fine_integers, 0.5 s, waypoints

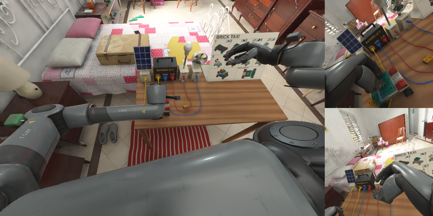R 466 -393 320, 25 77 -59, 95 -32 -1, 24, tips 17 27 123, 25 67 125, 6 67 124, -13 40 67. L 468 -81 96, -4 0 -100, -99 13 3, 10, tips 17 -33 123, 25 -59 124, 6 -61 124, -13 -40 67. Camera 114 -15 633, 49 -11 -86, -22 -97 0
46631,-39333,32005,-19570,-13962,-9836,2405,1693,2666,12316,2533,6691,12472,560,6749,12416,-1310,4022,6652,46836,-8057,9650,20482,-23441,-333,1040,1717,-3347,12312,2464,-5934,12365,560,-6140,12392,-1310,-4022,6684

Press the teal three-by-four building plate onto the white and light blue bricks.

46731,-39355,31881,-19568,-13954,-9827,2432,1702,2687,12318,2504,6687,12473,560,6814,12420,-1319,4021,6662,46661,-7613,7220,20422,-23389,-684,1356,1617,-3201,12409,2458,-6372,12555,560,-6153,12506,-1311,-4020,6721
